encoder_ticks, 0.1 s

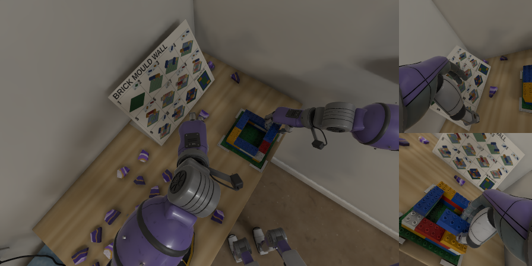R joints 123 46 -98 104 79 -49 21, 556 -90 114, 1 -1 -100, 75 66 0, 25, tips 16 26 124, 24 67 125, 7 66 125, -10 42 57. L joints 120 65 -68 120 66 -74 47, 539 210 279, 25 -4 -97, -95 17 -25, 74, tips 15 -2 124, 23 -91 125, 6 -91 125, -10 -40 66. Torso joints 408. Base. Camera 372 238 769, 35 -7 -94, -26 -97 -2
3444,2569,930,3229,2941,1487,2291,25,16,26,124,24,67,125,7,66,125,-10,42,57,3415,2783,1271,3414,2798,1211,2578,74,15,-2,124,23,-91,125,6,-91,125,-10,-40,66,408,0,0,2048

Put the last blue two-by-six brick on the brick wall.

3444,2562,918,3331,2855,1476,2427,11,19,61,109,21,49,119,6,46,117,-10,41,57,3420,2782,1274,3413,2800,1207,2577,74,15,-2,124,23,-91,125,6,-91,125,-10,-40,65,406,0,0,2048
